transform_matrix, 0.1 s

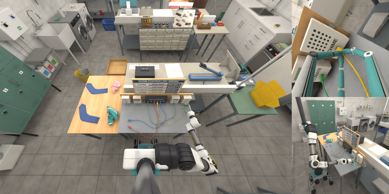R 551 -509 908, 91 -1 -42, -42 1 -91, 3, tips 0 0 196, 9 7 199, -8 8 199. Base. Head 0 60. Camera 30 -10 2019, 50 0 -87, 0 -100 0
matrix: -0.009 -0.424 0.906 0.551 -1.000 0.008 -0.007 -0.509 -0.004 -0.906 -0.424 0.908; gripper: 0.003; thumb: 0.000 0.000 0.196; index: 0.009 0.007 0.199; middle: -0.008 0.008 0.199
base: 0.000 0.000 0.000
head: -0.002 1.051

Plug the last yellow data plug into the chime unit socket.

matrix: -0.007 -0.411 0.912 0.567 -1.000 0.006 -0.005 -0.508 -0.003 -0.912 -0.411 0.912; gripper: 0.000; thumb: 0.000 -0.002 0.197; index: -0.001 0.000 0.196; middle: 0.001 -0.001 0.196
